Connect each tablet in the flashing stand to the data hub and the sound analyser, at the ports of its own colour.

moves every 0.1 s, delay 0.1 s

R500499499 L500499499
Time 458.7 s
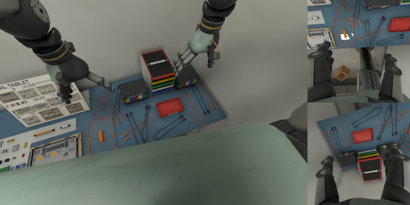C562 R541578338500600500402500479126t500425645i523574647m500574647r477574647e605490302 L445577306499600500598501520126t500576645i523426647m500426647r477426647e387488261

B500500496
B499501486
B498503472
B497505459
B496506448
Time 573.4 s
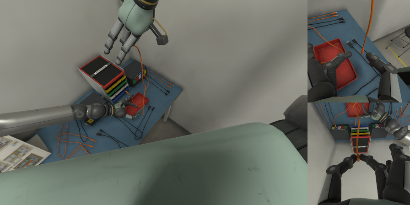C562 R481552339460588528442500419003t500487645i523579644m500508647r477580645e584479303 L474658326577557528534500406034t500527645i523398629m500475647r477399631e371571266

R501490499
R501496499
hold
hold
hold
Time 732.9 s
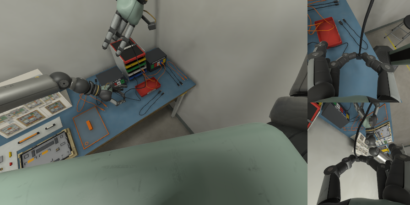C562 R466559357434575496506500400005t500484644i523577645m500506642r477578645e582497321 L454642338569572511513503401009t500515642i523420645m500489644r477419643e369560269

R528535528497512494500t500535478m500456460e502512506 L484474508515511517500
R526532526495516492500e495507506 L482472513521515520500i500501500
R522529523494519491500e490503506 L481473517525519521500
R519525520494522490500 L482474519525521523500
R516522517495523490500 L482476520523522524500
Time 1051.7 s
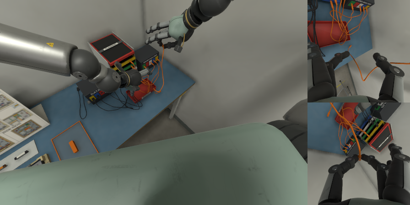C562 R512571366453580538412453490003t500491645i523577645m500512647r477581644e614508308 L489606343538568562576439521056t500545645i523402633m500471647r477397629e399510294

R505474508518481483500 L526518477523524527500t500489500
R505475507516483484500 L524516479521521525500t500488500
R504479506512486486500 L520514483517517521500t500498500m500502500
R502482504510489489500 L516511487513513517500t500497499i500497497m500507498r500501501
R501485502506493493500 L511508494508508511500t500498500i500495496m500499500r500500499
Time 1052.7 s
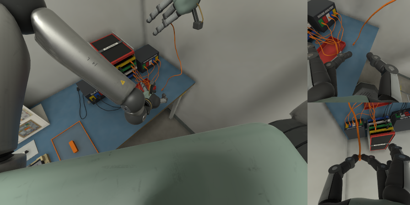C562 R516551373464578551419500442003t500491645i523577645m500512647r477581644e609495303 L507620333536557574590500457035t500529645i523399630m500476646r477401632e440516310

R499489498 L504503506t500498500m500498500
R499489498 L503503505i500497498
R499489498 L503504505i500496496m500497500
R499489499 L503504506i500497497
R499489499 L503504506i500498498
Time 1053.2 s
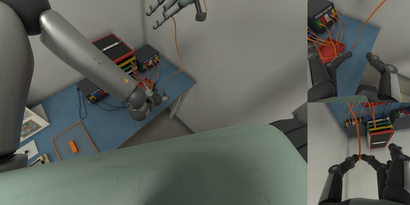C562 R516545373464578551419500442003t500491645i523577645m500512647r477581644e608493301 L509622337536557574590500457033t500527645i523399631m500476646r477398629e441517310

R499489498 L503503506e496506502
R499489498 L504503506e492509503
R498489498 L503504506e493510503
R498489498 L503504506e498507502
R499489498 L503504506
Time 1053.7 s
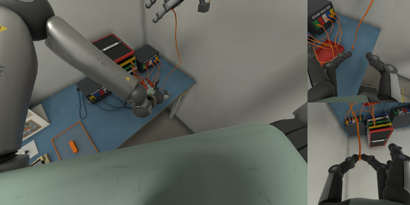C562 R516540373464578551419500442003t500491645i523577645m500512647r477581644e607491300 L511625341536557574590500457034t500527645i523397629m500475646r477397629e440521311

R500489499 L504503506
R500489499 L504503506
R499489498 L503504506e500505501
R498488498 L502504506e496508502
R498487498 L501502504500500500500e493509502
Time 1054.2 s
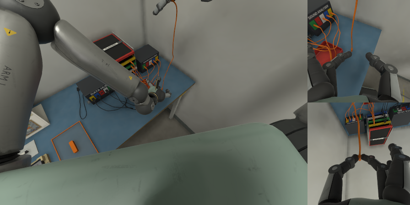C562 R516535373464578551419500442003t500491645i523577645m500512647r477581644e606489299 L513627345536557574590500456034t500527645i523397629m500475646r477397629e441523312

R498485498 L500501502e493509502
R499481498 L500500500
R499475498
R499473498
R499474498e490488494
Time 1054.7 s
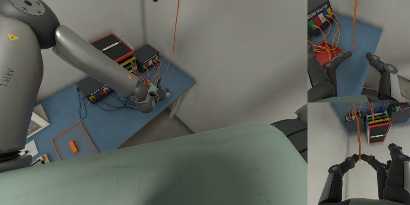C562 R516525373463578551419500442003t500491645i523577645m500512647r477581644e604485297 L514628347536557574590500456034t500527645i523397629m500475646r477397629e438526313

R499477498
R498483498
R499491499
hold
hold
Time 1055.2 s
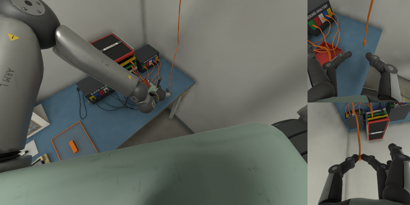C562 R516515373463578551419500442003t500491645i523577645m500512647r477581644e600481295 L514628347536557574590500456034t500527645i523397629m500475646r477397629e438526313

hold
hold
hold
R498499497
L498499499
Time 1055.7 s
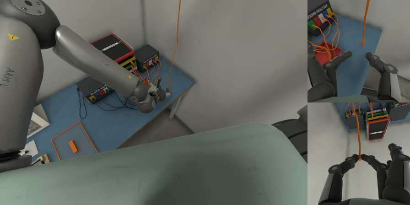C562 R516515373464578551419500442003t500491645i523577645m500512647r477581644e600481295 L514628347536557574590500456034t500527645i523397629m500475646r477397629e438526313

hold
hold
hold
hold
hold
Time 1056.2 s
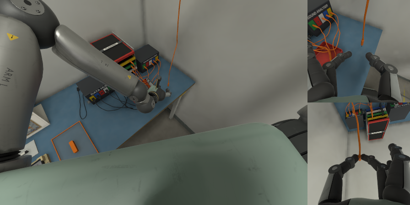C562 R515515372464578551419500442003t500491645i523577645m500512647r477581644e600481295 L513628347536557574590500456034t500527645i523397629m500475646r477397629e438526313

hold
hold
hold
hold
hold
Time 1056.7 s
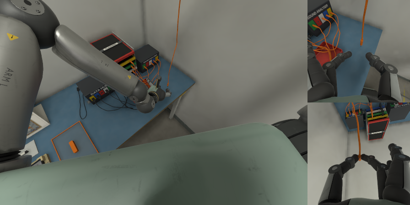C562 R515515372464578551419500442003t500491645i523577645m500512647r477581644e600481295 L514628347536557574590500456034t500527645i523397629m500475646r477397629e438526313

hold
hold
L504503499500496500500
L509508500500491500500
L512511505500489500500
L514510512500489500500
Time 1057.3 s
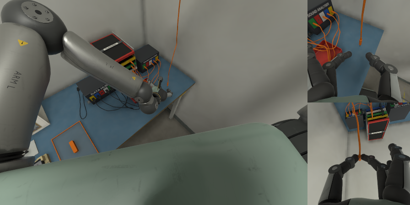C562 R515515372464578551419500442003t500491645i523577645m500512647r477581644e601481295 L516630348531557576592500462034t500527645i523397629m500475646r477397629e440533314

L512506517500492500500
L508502520
L505499517
L503498512
L502499506
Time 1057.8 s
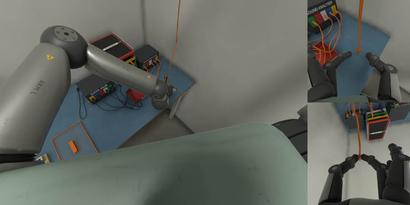C562 R515515372464578551419500442003t500491645i523577645m500512647r477581644e600481294 L521633357522557579596500473034t500527645i523397629m500475646r477397629e445542315

L500499501
hold
hold
L498499501t500499500m500501500
L497499502t500495500m500505500
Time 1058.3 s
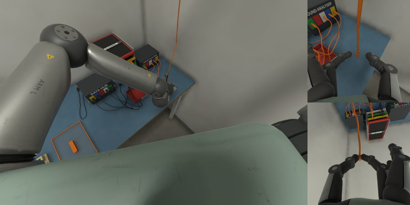C562 R515515372464578551419500442003t500491645i523577645m500512647r477581644e600481295 L522633359523557579596500473034t500527645i523397629m500475646r477397629e446541315

L498499501
hold
Lt500495500m500505500
hold
Lt500496500m500505500
